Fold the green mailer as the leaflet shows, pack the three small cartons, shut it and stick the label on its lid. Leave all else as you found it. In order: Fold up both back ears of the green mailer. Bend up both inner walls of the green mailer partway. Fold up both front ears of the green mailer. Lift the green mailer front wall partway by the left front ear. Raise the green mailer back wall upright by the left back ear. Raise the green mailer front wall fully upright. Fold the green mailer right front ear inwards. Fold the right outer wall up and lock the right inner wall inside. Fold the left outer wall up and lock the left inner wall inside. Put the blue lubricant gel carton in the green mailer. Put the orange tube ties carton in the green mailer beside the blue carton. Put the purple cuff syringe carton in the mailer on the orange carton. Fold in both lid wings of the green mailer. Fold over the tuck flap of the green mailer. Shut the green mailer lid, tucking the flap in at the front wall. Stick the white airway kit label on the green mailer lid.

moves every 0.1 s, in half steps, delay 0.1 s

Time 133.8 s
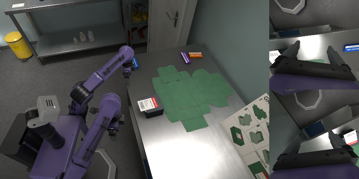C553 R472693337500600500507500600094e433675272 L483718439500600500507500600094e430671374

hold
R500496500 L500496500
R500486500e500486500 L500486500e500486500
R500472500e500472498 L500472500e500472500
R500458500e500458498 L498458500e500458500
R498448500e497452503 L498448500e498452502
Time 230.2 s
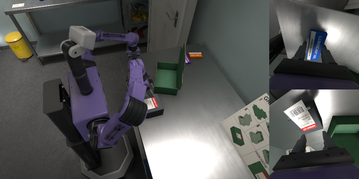C553 R519711404542590492501508600057e493636329 L491745502503599487597500524050e406693517

L500500500
L500500500500500500497
hold
L500500500500500500497
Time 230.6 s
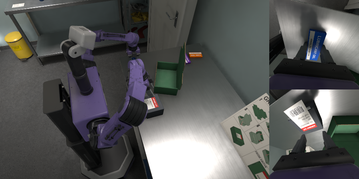C553 R519711404542590492501508600057e493636329 L491745502503599486597500524045e406693517

hold
L500476500
L500434500
L503396497500498500500
L510380492500494500500
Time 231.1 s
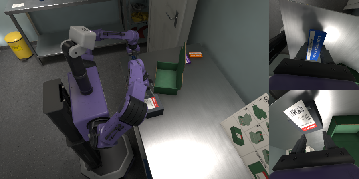C553 R519711405542590492501508600057e493636329 L491738502503599486597500524044e406692517

L530392478500482500500e534438493
L558420460500466500500e556424488
L584454445500452502500e574418482
L601480437500444500500
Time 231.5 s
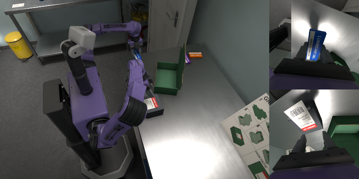C553 R519711405542590492501508600057e493636329 L498720497505599487593500538044e411681516

L605496434500442500500
L606504432498440498500
L606506432498440498500
L605506434500440498500
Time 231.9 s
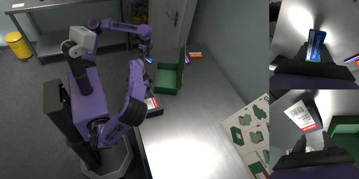C553 R519711404542590492501508600057e493636329 L517719485509599490573501569044e428666510

L605506434500440498500
L607506434500440498500
L607506434500440498500
L605506436500438498500
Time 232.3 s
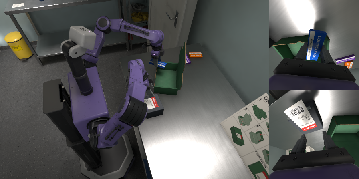C553 R519711404542590492501508600057e493636329 L537720473511599494542501591044e447657498

L586504448498450498500
L550502470
L518500492500490498500
hold
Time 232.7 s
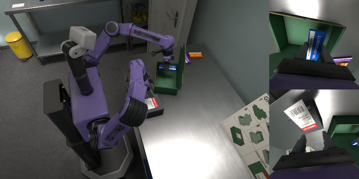C553 R520711404542590492501508600057e493636329 L550721464513599497517501599044e461655484

L497500505500498498500
hold
hold
L502500498
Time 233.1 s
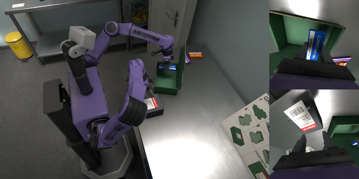C553 R519711404542590492501508600057e493636329 L550721465514599497516500599044e461654484

L504512499
L510534500
L514558501e521526507
L514572501
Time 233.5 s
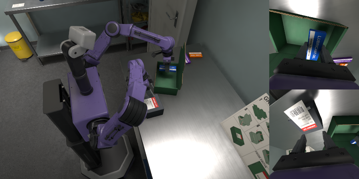C553 R519711404542590492501508600057e493636329 L551725465514599497516500599044e462655483

L511576498
R500500500 L507578497
L504568499
L502552498
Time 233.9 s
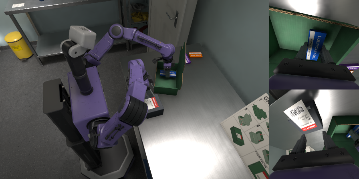C553 R519711404542590492501508600057e493636329 L553739464513599497516500599044e466661484

L500532500
hold
hold
hold
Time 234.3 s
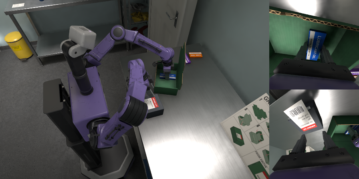C553 R519711404542590492501508600057e493636329 L553745464514599497516500599044e468663484

hold
hold
L500456500500500500510
L500412500e482474498
L500380500e477466495
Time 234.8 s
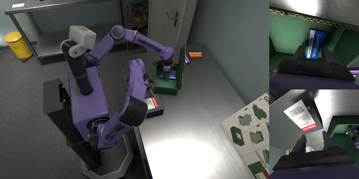C553 R520711405542590492501508600057e493636329 L553740465514599497516500599054e468662484

L492380498e475466494
L469396499501494496500
L440414501502490492500
L409440504502484490500
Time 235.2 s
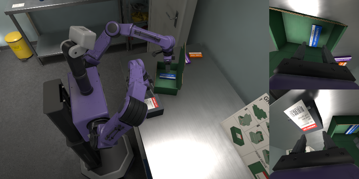C553 R520711404542590492501508600057e493636329 L550720464515599498514500599054e462655484

L390458506503482488500
L382472506505480489500e379462536
L382476504505480489500e377478535
L385476502503480488500e383502545
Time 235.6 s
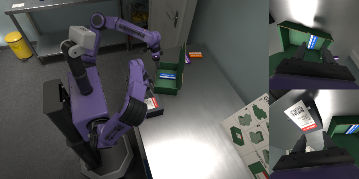C553 R519711404542590492501508600057e493636329 L531711465524597503502497600054e442646489

L385476502503480488500e388530559
L382476504503480488500e395556566
L388478505505480489500e410572563
L423486503e443554542
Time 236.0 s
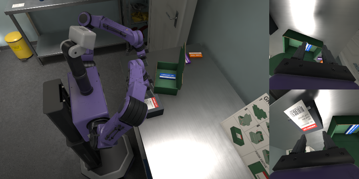C553 R519711404542590492501508600057e493636329 L509707466531595508489495599054e421649499

L465494502e477526519
hold
L502502498500498502500
hold
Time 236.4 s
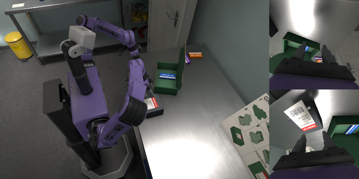C553 R519711404542590492501508600057e493636329 L503705466533594510485494599054e413657505

hold
hold
B500500497
B500500491
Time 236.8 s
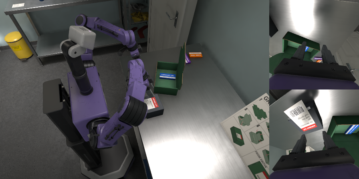C553 R519711404542590492501508600057e493636329 L502705466533594510484495599054e413656505

B500500483
B500500476
R500500498 B500500470
L500500498 B500500464
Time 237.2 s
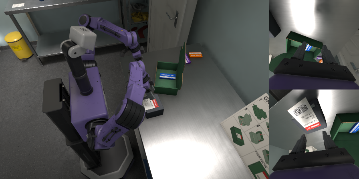C553 R520711399542590490506508599057e491636326 L507705462533594508490495599054e418656505

R500500498 B500500457
B500500451
B500500446
R500500498 L500500498 B500500441
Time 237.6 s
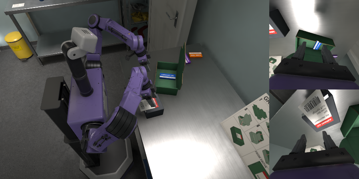C553 R522711386540590485519508598057e483636317 L517705449534594504503495600054e434656504

B500500436
L500500498500502500500 B500500431
R498500498 B500500427
L500498498 B500500424
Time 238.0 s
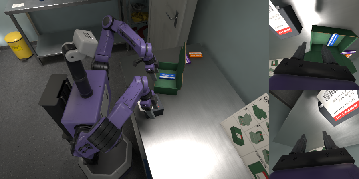C553 R521711366536590477538508592057e470636306 L528706429534594497523495597054e457656499

B500500421
B500500418
B500500416
B500500415
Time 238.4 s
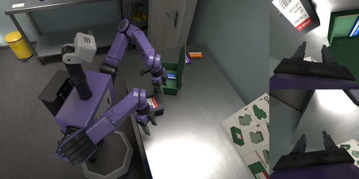C553 R514711342530590469559508581057e451636297 L537705402532594489545495589054e483656488

B500500414
B500500413
B500500413
B500500414
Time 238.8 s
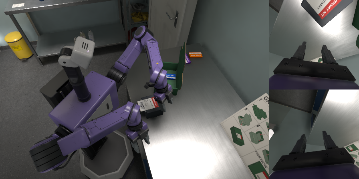C553 R501711319521590463577508563057e429636291 L538705372528594481567495574054e508656468

B500500416
B500500417
B500500420
B500500423
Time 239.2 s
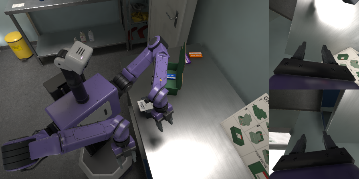C553 R483711301511590459590508542057e406636292 L532705343523594475583495556054e527656443

B500500426
B500500430
B500500435
B500500440
